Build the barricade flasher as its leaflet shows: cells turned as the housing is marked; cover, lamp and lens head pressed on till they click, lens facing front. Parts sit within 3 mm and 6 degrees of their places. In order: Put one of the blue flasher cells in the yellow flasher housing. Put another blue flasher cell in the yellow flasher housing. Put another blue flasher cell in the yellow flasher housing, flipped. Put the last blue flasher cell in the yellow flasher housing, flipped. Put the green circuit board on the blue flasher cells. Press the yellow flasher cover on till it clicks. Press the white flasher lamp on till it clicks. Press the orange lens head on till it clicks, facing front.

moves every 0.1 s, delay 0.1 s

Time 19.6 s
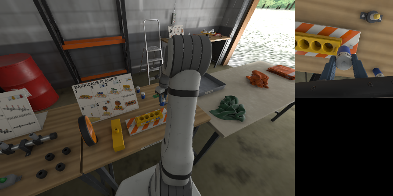C541 R522635394501600499579500561032e519525316

R460523472500491501500
R474530482500494500500
R487528492499496500500
R496518497
hold
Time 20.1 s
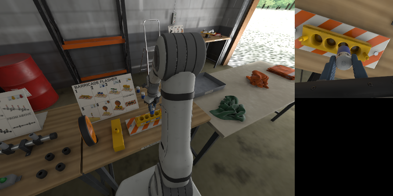C541 R505644382501600499570500571032e513524313

hold
hold
hold
R500501501
R500503500
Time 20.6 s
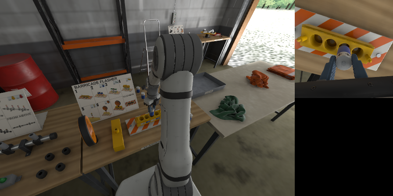C541 R505646382501600498570501572032e513525315

R500505500500499500500
R500506500
R500506501
R500506500
R500505500
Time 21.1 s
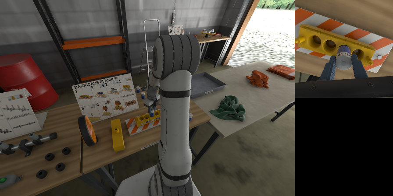C541 R505649382501600498569501572032e512525317

R500505500
R500505500
R500506500
R500506499
R500506499
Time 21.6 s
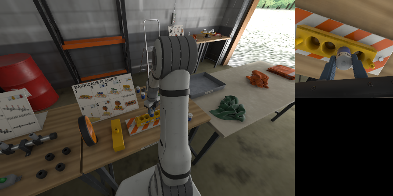C541 R505652382501600498569501572032e512526319

R500505500
R500505500
R501505500
R501506500
R500506500
